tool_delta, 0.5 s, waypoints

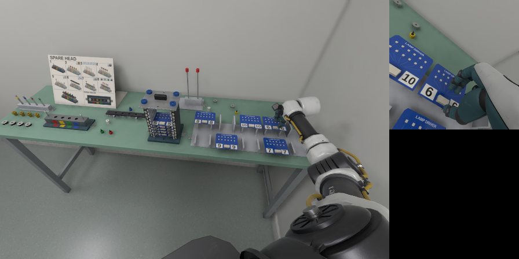R 419 605 641, 0 100 5, 12 -5 99, 28, tips 15 25 125, 24 68 126, 7 68 125, -10 40 66, -21 39 60. Base. Head -28 45. Camera 713, 0 71 70, 100 0 0

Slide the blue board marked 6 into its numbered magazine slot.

R502499528500499500501t500500500i500500500m500500500r500500500l500500500 B500500500
